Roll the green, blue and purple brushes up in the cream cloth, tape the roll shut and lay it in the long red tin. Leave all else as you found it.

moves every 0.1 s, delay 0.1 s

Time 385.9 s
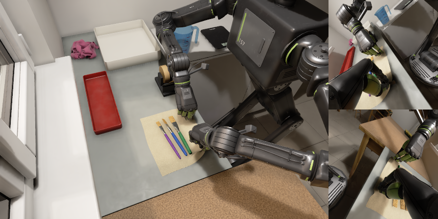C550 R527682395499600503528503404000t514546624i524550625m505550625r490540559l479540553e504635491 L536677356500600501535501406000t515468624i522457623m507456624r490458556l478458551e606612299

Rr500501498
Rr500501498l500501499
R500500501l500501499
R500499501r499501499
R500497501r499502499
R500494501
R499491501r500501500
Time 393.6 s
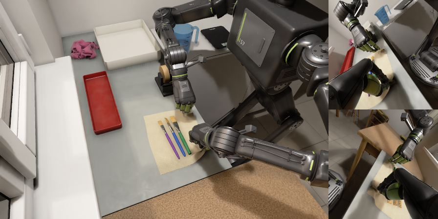C550 R525677397501600496528496404000t515546623i525547625m503544624r490541558l478541552e504632496 L536677356500600501535501406000t515468624i522456623m507456624r490458556l478458551e606611299

Rr500500504l501499504
Rt500498500i499502500r500499506l501499505
Ri500501500m501503501r500499505l500499504
Rt500501500l500500503
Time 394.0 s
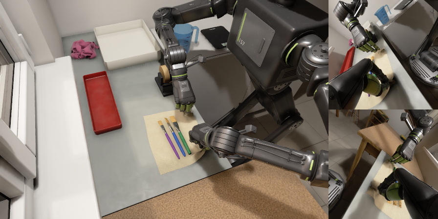C550 R525677397501600496528496404000t515543624i524549625m506548624r490540562l479539556e504632496 L536677356500600501535501406000t515468624i522456623m507456624r490458556l478458551e606611299

Rm500503501
Rt500501499
Rt500500499i501502500m499503501
hold
Rt500501499
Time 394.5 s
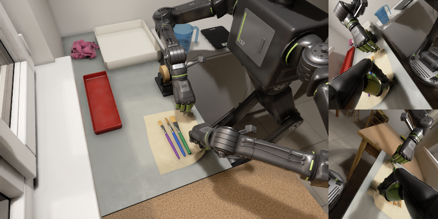C550 R525677397501600496528496404000t515544623i524549625m505548624r490540564l479540558e504632496 L536677356500600501535501406000t515468624i522456623m507456624r490458556l478458551e606611299

Rt500502499i500501500m500502501r500500499l500500499
Rt500502499r500501498l500500498
Rt500501499i501503501m499502500r500500498
Rt500493500i502507501m500508501r499500500l501500500
Rt500483501i503518502m499516502r500500502l500500502
Rt500480501i502520502m501519501r500500502
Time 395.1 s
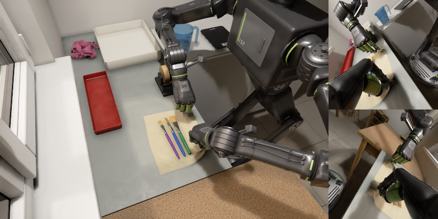C550 R525677397501600496528496404000t514540623i525551626m504554625r490540563l479540557e504632496 L536677356500600501535501406000t515468624i522456623m507456624r490458556l478458551e606611299

Ri501516500r500500502l500500502
Rt500493500i499509498r500500502
Rt500498500i498503498m501501499
hold
